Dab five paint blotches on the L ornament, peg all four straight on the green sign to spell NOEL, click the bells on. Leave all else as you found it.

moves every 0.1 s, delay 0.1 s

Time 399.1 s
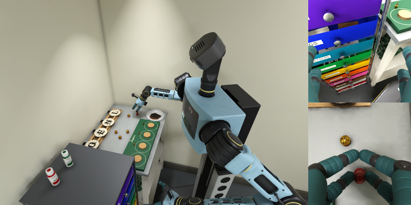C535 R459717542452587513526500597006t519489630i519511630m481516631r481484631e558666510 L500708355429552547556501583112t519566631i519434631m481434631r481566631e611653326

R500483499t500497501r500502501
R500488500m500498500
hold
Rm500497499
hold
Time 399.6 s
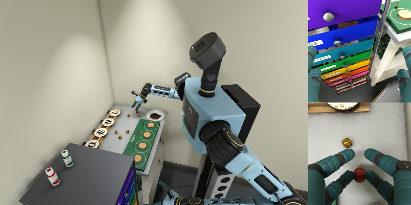C535 R459713542452587513526500597012t519486631i519514631m481516632r481484632e558665511 L501708355429552547556501583112t519566631i519434631m481434631r481566631e611653326

Rm500497499r500503499
hold
R506499499m500497499r500503498
R515499498r500503498e515497498
R530499497r500504498e528495492
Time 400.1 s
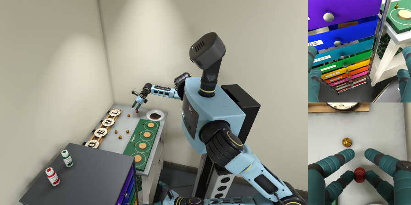C535 R461713542452587513526500597012t519486631i519514631m481516632r481484632e560665510 L500708355429552547556501583112t519566631i519434631m481434631r481566631e611653326

R545498495m500496498e541493485
R558498494e550490477
R565498493e554486471
R565499494e549489463
R561500494e538499453
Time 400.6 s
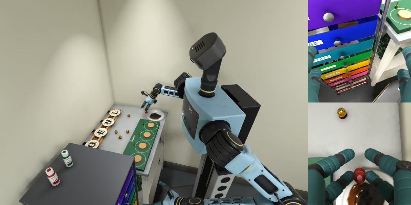C535 R484712540452586513526499597013t519486631i519515631m481515631r481485631e580661501 L501708355429552547556501583112t519566631i519434631m481434631r481566631e611653326

R548506495e523507454
R529515496m500496499e510509467
R513520498r500505499
R504519499m500495499r500505498
R501513500
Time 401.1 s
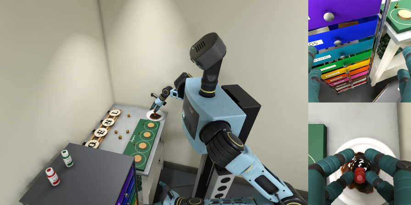C535 R497717539452587513526499597013t519486631i519515631m481515631r481485631e586663488 L501708355429552547556501583112t519566631i519434631m481434631r481566631e611653326

R500507500
R500497499m500495498
R499486499m500495498
R489476500
R473473500
